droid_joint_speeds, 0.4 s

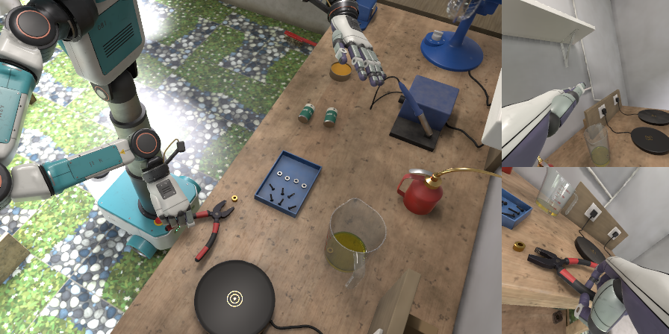R joints 54 66 -83 130 10 -87 100, 445 -287 16, 18 -12 -98, 86 -46 22, 0, tips 19 38 103, 19 61 105, 7 32 69, -8 29 64, -17 31 56. L joints 95 37 -82 77 123 -35 -5, 659 21 336, 4 -65 -76, -76 48 -44, 26, tips 55 -104 74, 26 -140 93, 4 -150 97, -18 -141 93, -40 -121 80. Torso joints 460. Camera 805 -608 905, -27 51 -82, 88 48 1

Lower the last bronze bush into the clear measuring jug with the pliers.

[-0.01, -0.15, -0.01, 0.00, -0.09, -0.13, -0.02, 1.00, 0.000, 0.000, 0.000, 0.000, 0.000, 0.000, 0.000, 0.000, 0.000, 0.000, 0.000, 0.000, 0.000, 0.000, 0.000, 0.00, 0.00, 0.00, 0.00, 0.00, 0.00, 0.00, 0.72, 0.000, 0.000, 0.000, 0.000, 0.000, 0.000, 0.000, 0.000, 0.000, 0.000, 0.000, 0.000, 0.000, 0.000, 0.000, 0.000]
